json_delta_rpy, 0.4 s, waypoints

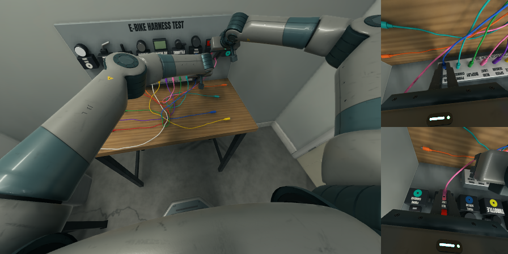R 848 -282 210, 71 1 -71, -1 100 0, 12. L 844 -168 87, 71 1 -71, -2 100 0, 12. Base. Camera 130 -16 556, 58 -10 -81, -17 -99 0

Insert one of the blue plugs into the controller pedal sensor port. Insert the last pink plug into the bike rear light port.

{"right": {"position": {"x": 3.4, "y": 0.1, "z": -0.7}, "rotation": {"roll": 0.0, "pitch": 0.1, "yaw": 0.1}, "grip": 0.00}, "left": {"position": {"x": 5.5, "y": -0.1, "z": -2.2}, "rotation": {"roll": 0.1, "pitch": -0.3, "yaw": -0.4}, "grip": 0.00}, "base": {"forward": 0.1, "left": 0.0, "turn_left": 0.0}}
